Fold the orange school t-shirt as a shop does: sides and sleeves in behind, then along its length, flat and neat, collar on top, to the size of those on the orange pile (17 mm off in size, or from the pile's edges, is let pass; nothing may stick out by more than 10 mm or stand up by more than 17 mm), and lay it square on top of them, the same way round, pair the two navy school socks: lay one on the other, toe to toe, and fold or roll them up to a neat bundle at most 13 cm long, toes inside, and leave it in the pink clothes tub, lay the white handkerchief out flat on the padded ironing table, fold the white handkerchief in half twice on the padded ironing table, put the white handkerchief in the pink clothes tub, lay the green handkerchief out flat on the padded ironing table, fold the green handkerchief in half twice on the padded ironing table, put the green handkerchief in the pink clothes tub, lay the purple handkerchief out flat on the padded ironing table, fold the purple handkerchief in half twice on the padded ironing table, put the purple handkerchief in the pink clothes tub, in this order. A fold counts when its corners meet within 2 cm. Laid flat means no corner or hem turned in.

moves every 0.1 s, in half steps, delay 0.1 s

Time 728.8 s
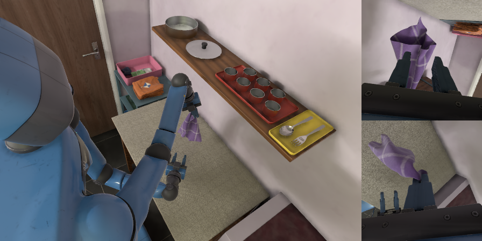C548 R530686428542591504590458514002e487669356 L513735399524523595403500524039e421721362

R505498487484458492500 L485496488498520501500
R505498487484456492500 L485498488498518500500
R505498487484456492500 L485498488500518500500
R505498487484458492500 L485496486500520502500
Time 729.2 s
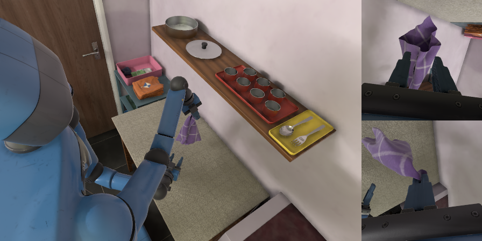C548 R531686425546589508576457548002e486674354 L509734396537524590408500538039e410722365

R503498488484458492500 L483496485498520501500
R503498488484458492500 L483496487498518500500
R503498488484458492500 L483496487498518500500
R503498488484458492500 L483496487498520500500
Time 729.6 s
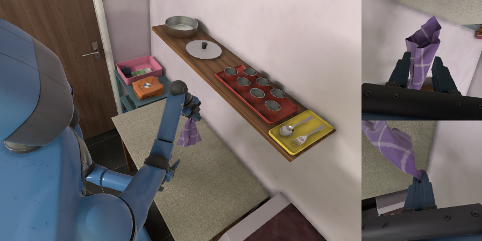C548 R532686422548587512553460575002e486679351 L505733393550525583414499552039e399722368

R503498486482456491500 L485498488500520502500
R504498484480456491500 L486498497500520502500
R506500485480458489500 L488498507500520502500
R506500485480460489500 L487500511500520502500
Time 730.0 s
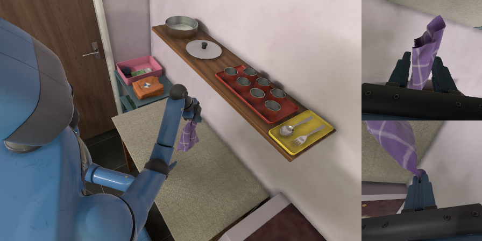C548 R532685419549586517522470593002e486683348 L502733391562527574424499564039e389720371

R506500483478460488500 L487500511498522501500
R506500483479458486500 L487500511498522501500
R504500483479458486500 L487500511500520500500
R504500483478458488500 L487500509500520500500
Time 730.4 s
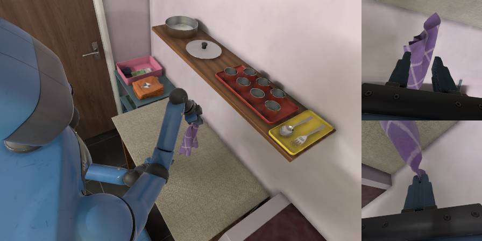C548 R534685416551584519488484598002e486687345 L499733394573529562435499576039e378717371

R504498483478458488500 L487500509500522502500
R504500484478458488500 L487500509500522502500
R504500484480460489500 L485500509498520501500
R504500484480462489500 L485500509498520501500
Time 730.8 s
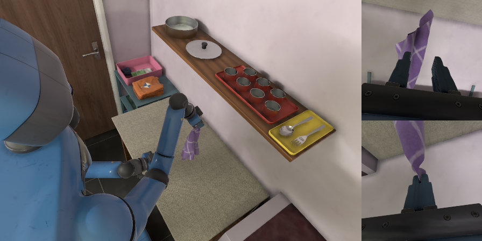C548 R535685412552582523453505588002e486691341 L496733396583530548450499587039e367713363

R504500484480462489500 L487500509500520502500
R503498486484466490500 L490500508500516502500
R503500488485470492500 L490500508500514502500
R504500491485472492500 L490500508500514500500
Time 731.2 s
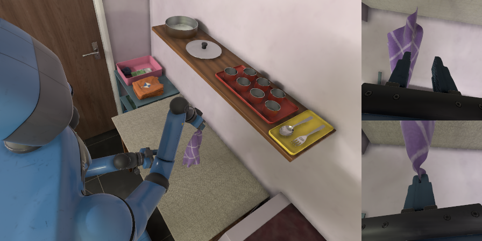C548 R536685409552581526434519573002e487693339 L493733398587531537461500592039e365712355

R502500490486472490500 L494500507500514500500
R503498486485472488500 L500502508500516502500
R504500484481470487500 L502500509500518500500
R504500483477464486500 L504498509500520500500
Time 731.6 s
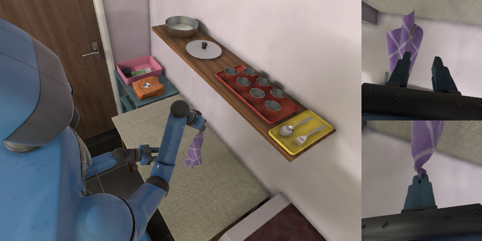C548 R536685406552580529422532553002e487695337 L492733400591532527471500596039e369711346

R504500483477462484500 L504498509500522500500
R504500483477462484500 L503498511500522500500
R504500483475462483500 L503498511500522500500
R504498483475460483500 L501500511500522500500
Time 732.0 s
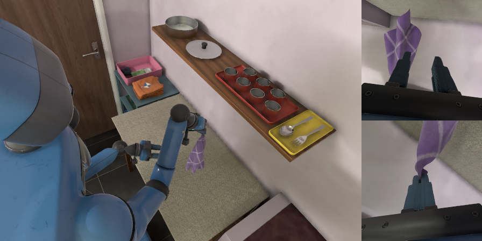C548 R537686402553579530416549523002e487698334 L493733403594532513487500599039e378714341

R504500483477460484500 L501500513500522500500
R503500480477462484500 L501498513500522500500
R505500481478462482500 L501500513500520500500
R504500483475460483500 L501500513500520500500
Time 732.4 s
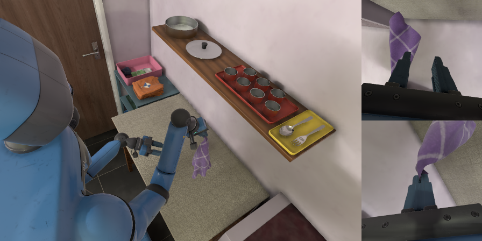C548 R538685398554578532421560487002e487700331 L493733405595532497504500600039e389717344

R502500482475460483500 L501500511500522500500
R502498482477462484500 L501500513500522500500
R504500483477462484500 L501500513500520500500
R505500481476462481500 L508500510500520500500
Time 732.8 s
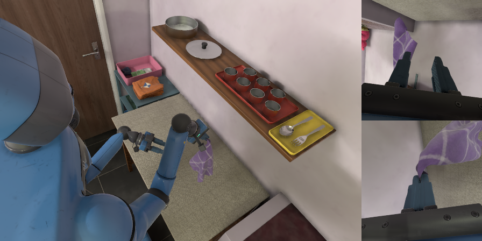C548 R539685394554577535438564454002e488702328 L493733408593531481520499598039e397720351

R505500481474462481500 L515500508498520500500
R504498483474464481500 L516500510498520500500
R504500483472464481500 L516502510500522500500
R504500483472462481500 L514502510500522500500
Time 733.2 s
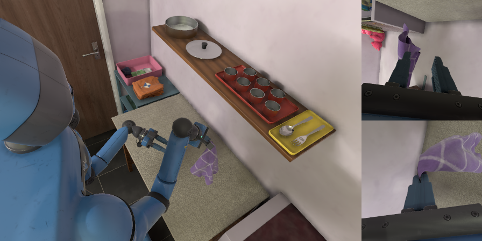C548 R540685390555576536465559428002e488704325 L496733410589530467535500594039e403722361

R504498483474462479500 L514502510500520500500
R505498481474464479500 L515500508498520500500
R505500481474464481500 L515500508499520498500
R502500482474464481500 L514502510500520498500
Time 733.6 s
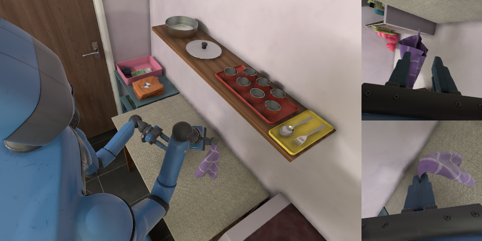C548 R541685386556575536497545411002e488706323 L499733412583530452550500587039e409722372

R502500482474462481500 L514502510500520500500
R504500483474462481500 L514500510500520500500
R504500483474464481500 L514500510500520500500
R505498481474464481500 L514500510500520500500
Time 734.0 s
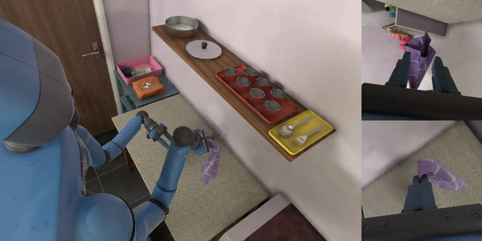C548 R542685382556574537529525408002e488708320 L502734415575529440563500578039e416720382

R504498483476466481500 L512500509500518498500
R502498490486480488500 L507500506500510500500
hold
R498500500 L498500500500500500500
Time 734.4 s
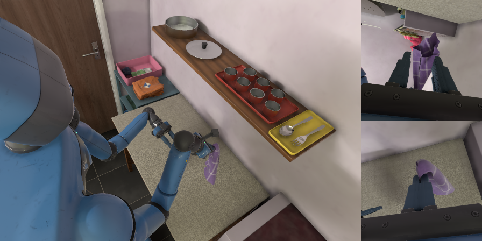C548 R543685379557573538551505414002e488709317 L505734417567528431572500569039e422717390

hold
hold
hold
L500502498
